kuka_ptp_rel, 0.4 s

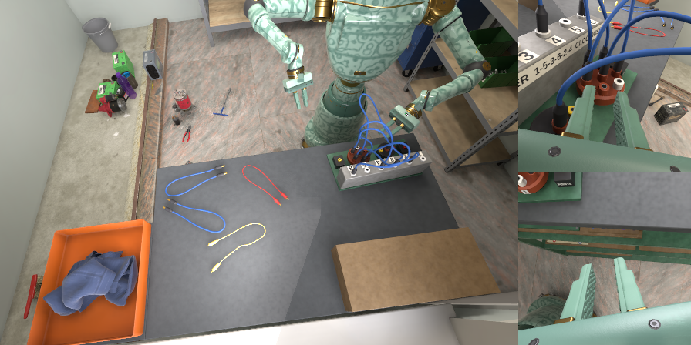R joints 133 68 -125 116 -104 61 -1, 516 -287 171, 45 28 -85, 52 -86 -1, 22. L joints 64 42 -68 103 -136 27 8, 595 59 114, 61 -72 -34, -76 -65 -1, 22. Torso joints 312. Base. Camera 1275 -303 1028, -44 -13 -89, -14 99 -7

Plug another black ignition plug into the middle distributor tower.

L: PTP_REL {A1 1.57, A2 -4.89, A3 -0.47, A4 -4.94, A5 0.10, A6 0.63, A7 -1.06}
